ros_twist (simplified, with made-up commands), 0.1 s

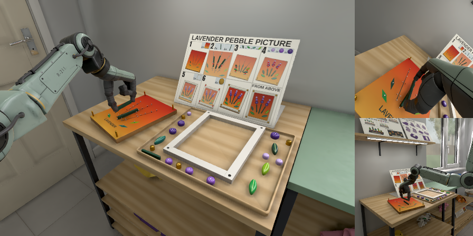R 594 88 74, 0 -2 -100, 98 -21 0, 43, tips 20 15 149, 19 100 150, 8 53 78, -14 51 69. Base. Camera 50 -395 416, 77 37 -52, 40 -91 -6

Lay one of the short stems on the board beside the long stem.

twist: {linear: {x: 0.019, y: 0.045, z: -0.020}, angular: {x: 0.01, y: 0.00, z: 0.13}}
gripper: {position: 0.028}
thumb: {thumb_x: 0.000, thumb_y: 0.000, thumb_z: 0.000}
index: {index_x: 0.000, index_y: 0.000, index_z: 0.000}
middle: {middle_x: 0.000, middle_y: 0.000, middle_z: 0.000}
ring: {ring_x: 0.000, ring_y: 0.000, ring_z: 0.000}
cmd_vel: {linear: {x: 0.000, y: 0.000}, angular: {z: 0.00}}
